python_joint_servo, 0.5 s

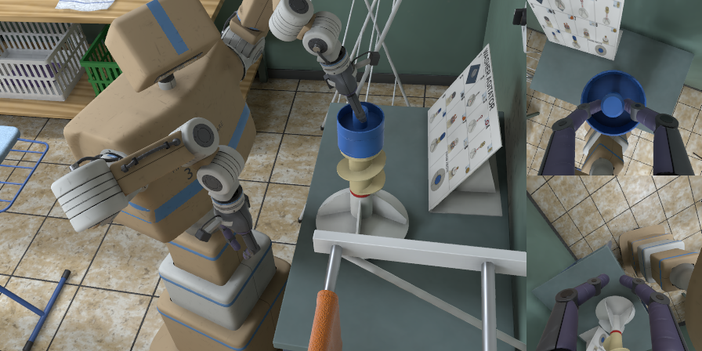R joints 144 28 -111 124 -68 41 21, 300 -201 346, 0 0 -100, -96 27 0, 14, tips 0 -15 146, 0 15 147. L joints 155 9 -122 103 -72 42 -60, 385 198 421, 24 20 -95, 63 -77 0, 26, tips 0 20 145, 0 -23 146. Torso joints 493. Base. Camera 814 -750 1325, -42 55 -72, 86 50 -13
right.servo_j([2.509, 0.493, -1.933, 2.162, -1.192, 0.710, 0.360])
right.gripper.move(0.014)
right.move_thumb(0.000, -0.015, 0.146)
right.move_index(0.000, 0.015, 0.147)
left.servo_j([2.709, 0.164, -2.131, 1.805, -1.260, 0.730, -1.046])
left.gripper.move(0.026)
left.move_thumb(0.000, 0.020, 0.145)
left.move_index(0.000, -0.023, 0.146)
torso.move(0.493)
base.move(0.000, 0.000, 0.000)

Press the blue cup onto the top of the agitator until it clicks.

right.servo_j([2.507, 0.493, -1.933, 2.163, -1.192, 0.709, 0.361])
right.move_thumb(0.000, -0.016, 0.146)
right.move_index(0.000, 0.015, 0.146)
left.servo_j([2.712, 0.164, -2.129, 1.805, -1.262, 0.732, -1.047])
left.gripper.move(0.031)
left.move_thumb(0.000, 0.023, 0.145)
left.move_index(0.000, -0.027, 0.146)
